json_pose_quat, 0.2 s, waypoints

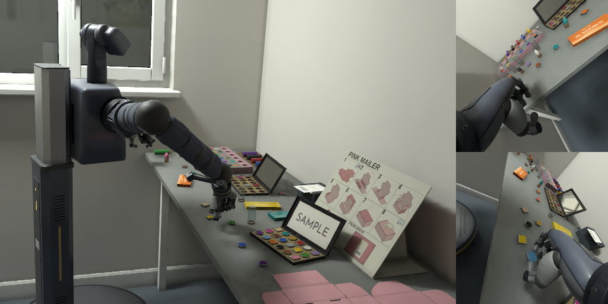R 314 -435 22, 2 2 -100, 68 73 3, 12, tips 17 27 106, 18 64 108, 6 43 70, -10 40 63, -21 39 56. L 382 323 80, 4 2 -100, -94 34 -3, 22, tips 16 -21 106, 17 -72 108, 6 -43 74, -9 -40 66, -21 -39 59. Base. Camera -599 -1757 659, 56 79 -24, 82 -56 6
{"right": {"position": [0.314, -0.435, 0.022], "rotation": [0.006, 0.367, 0.930, 0.015], "gripper": 0.012, "thumb": [0.017, 0.027, 0.106], "index": [0.018, 0.064, 0.108], "middle": [0.006, 0.043, 0.070], "ring": [-0.010, 0.040, 0.063], "little": [-0.021, 0.039, 0.056]}, "left": {"position": [0.382, 0.323, 0.080], "rotation": [0.025, -0.574, 0.818, -0.003], "gripper": 0.022, "thumb": [0.016, -0.021, 0.106], "index": [0.017, -0.072, 0.108], "middle": [0.006, -0.043, 0.074], "ring": [-0.009, -0.040, 0.066], "little": [-0.021, -0.039, 0.059]}, "base": [0.000, 0.000, 0.000]}

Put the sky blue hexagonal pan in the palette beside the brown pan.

{"right": {"position": [0.346, -0.397, 0.032], "rotation": [0.006, 0.371, 0.928, 0.015], "gripper": 0.010, "thumb": [0.017, 0.028, 0.106], "index": [0.018, 0.061, 0.107], "middle": [0.006, 0.043, 0.071], "ring": [-0.010, 0.041, 0.063], "little": [-0.021, 0.039, 0.057]}, "left": {"position": [0.383, 0.323, 0.080], "ring": [-0.010, -0.040, 0.065], "little": [-0.022, -0.040, 0.059]}}
